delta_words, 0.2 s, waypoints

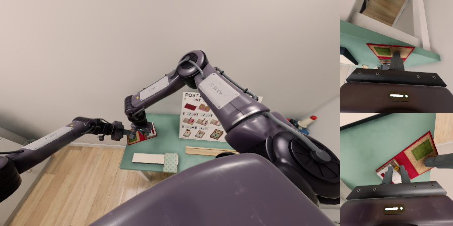R -155 645 341, 1 100 5, -98 0 21, 21. L -251 663 353, 63 74 22, -33 0 94, 0. Base. Head -29 52. Camera 1482, 0 79 62, 100 0 0

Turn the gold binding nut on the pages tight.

R left 1 down 1 tipnear 2 L down 3 tipaway 0 open 1 B500500500 E501500
